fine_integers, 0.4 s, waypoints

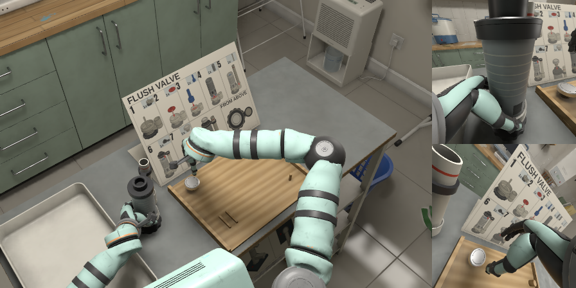R 583 -323 135, 0 0 -100, 92 -38 0, 60, tips 13 3 105, 20 75 106, 6 76 106. L 574 -153 48, 7 -68 -73, -99 -10 0, 62, tips 13 -2 105, 18 -77 106, 3 -77 105. Base. Camera -89 132 1129, 51 -42 -75, -63 -78 0
58335,-32338,13546,-26109,-17471,91,5954,1253,317,10467,1994,7507,10570,552,7556,10560,57374,-15297,4810,18855,-17002,7456,6241,1295,-183,10487,1774,-7695,10570,340,-7673,10499,0,0,0

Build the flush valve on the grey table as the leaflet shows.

58332,-32520,8593,-25905,-17747,92,5979,1257,317,10465,1994,7525,10569,552,7574,10562,57384,-15268,4840,18844,-16994,7467,4794,1491,-2829,10284,1684,-5949,10553,416,-6785,10410,6,7,-1
